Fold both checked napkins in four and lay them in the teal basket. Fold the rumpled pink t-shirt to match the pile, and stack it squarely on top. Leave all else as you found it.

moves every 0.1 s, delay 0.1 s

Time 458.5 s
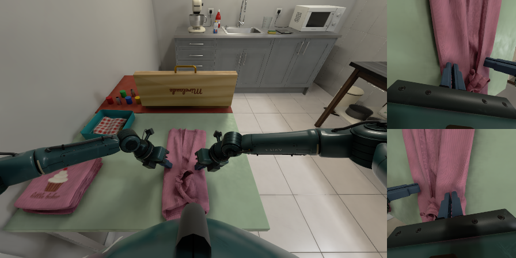C543 R502632334453586517587544522004e595557299 L476632336548586513586456472004e392567284 E500543

R505501501
R506501501
R506501501
R506501501
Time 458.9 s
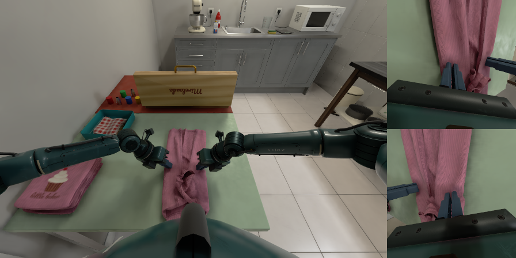C543 R504632334453587517587543522004e596556299 L476632336548586513586456472004e392567284 E500543

R505501501
R505500501
R505500501
R504500501
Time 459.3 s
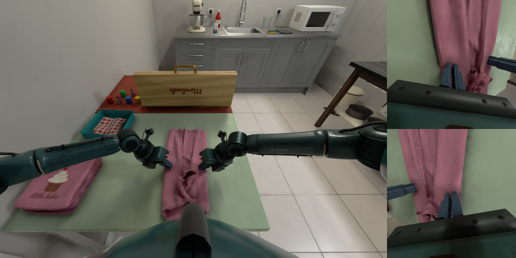C543 R507633334453587517587543522004e598556298 L476632336548586513586456472004e391567283 E500543

R503500500
R502497500
R502493500
R501487501
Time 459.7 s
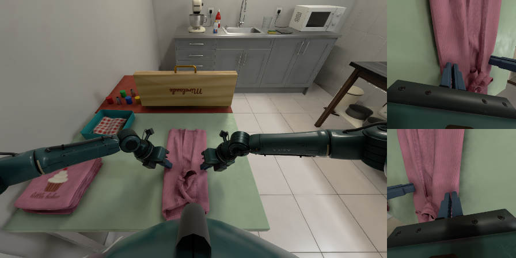C543 R508632334453587517587543522004e599555297 L476632336548586513586456472004e391567283 E500543

R501483501
R501481501
R502481500500501500500
R504483500498505499500
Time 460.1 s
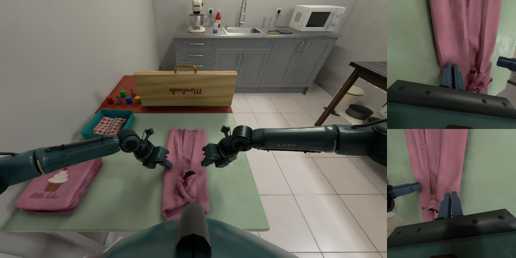C543 R509626334453587517587543522004e601552297 L476632336548586513586456472004e391567283 E500543

R506485499496510499504
R509486499494513499500e504488499
R513485499494513498500
R517486498494513498500
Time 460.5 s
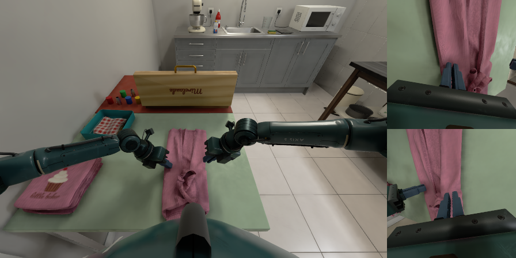C543 R511619334456588518590543509007e603548296 L476632336548586513586456472004e391567283 E500543

R519486497495513498503
R522486497495514498500
R523487497495513498500
R526487497494513499500
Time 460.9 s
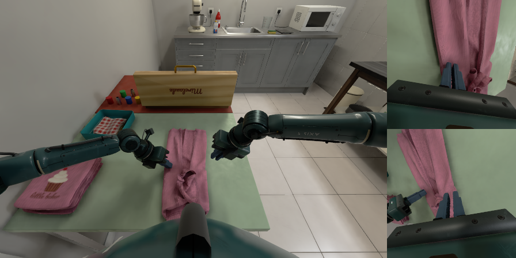C543 R519612333463591519591540488009e608543293 L476632336548586513586456472004e391567283 E500543

R526488496494512499500
R517493497497508499500
hold
hold
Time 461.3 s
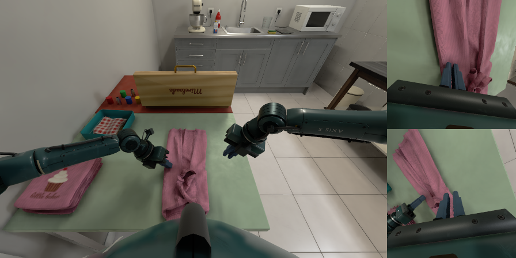C543 R529608331467592519588537470009e614541287 L476632336548586513586456472004e391567284 E500543

hold
hold
L500494500500498504505
L501484499501497508507
